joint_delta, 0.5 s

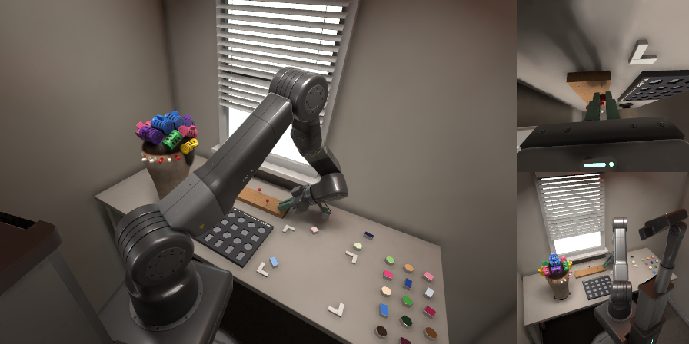R joints 36 62 72 43 76 42, 511 -199 48, 13 73 -68, -98 17 0, 10. Torso joints 433. Base. Camera -204 -259 672, 81 18 -56, 26 -96 6

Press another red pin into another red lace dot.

R489409559471495490490 B500500500
